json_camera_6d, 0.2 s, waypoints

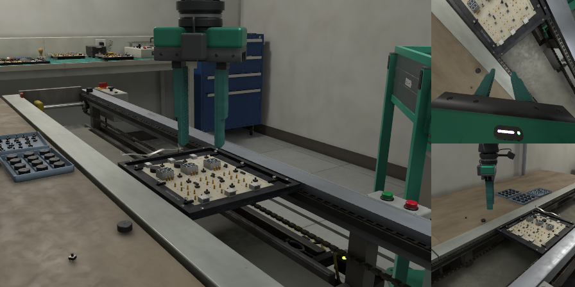R -22 -9 670, 0 96 27, 97 7 -23, 46. Camera 322, 1 -96 -27
{"arm": {"position": [-0.022, -0.009, 0.670], "rotation": [0.236, -0.266, 0.935, 0.972, 0.066, -0.227], "gripper": 0.046}}

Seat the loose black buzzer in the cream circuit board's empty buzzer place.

{"arm": {"position": [-0.067, 0.017, 0.672], "rotation": [0.245, -0.264, 0.933, 0.970, 0.077, -0.233], "gripper": 0.046}}
